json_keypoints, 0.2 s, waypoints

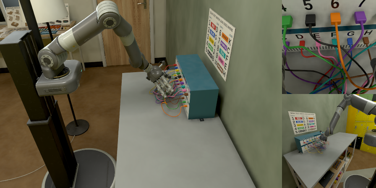R 713 118 118, 73 -4 -68, -11 -99 -7, 152, tips 0 -93 176, 30 123 159, 0 91 178, -30 124 157. Base. Camera 477 -1133 893, 3 83 -55, 100 -7 -5
{"arm": {"points": [625.1, 122.6, 199.6, 722.9, 203.3, 123.8, 703.2, 32.6, 112.3], "thumb": [0.0, -93.0, 175.8], "index": [30.3, 122.6, 158.9], "middle": [0.0, 90.9, 178.0], "ring": [-30.3, 124.4, 157.3]}, "base": [0.0, 0.0, 0.000]}

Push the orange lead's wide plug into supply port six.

{"arm": {"points": [625.0, 121.3, 199.1, 723.5, 202.6, 124.9, 703.9, 31.9, 112.1], "thumb": [0.0, -92.0, 176.3], "index": [30.3, 124.8, 156.8], "middle": [0.0, 91.0, 178.1], "ring": [-30.3, 124.4, 157.4]}}
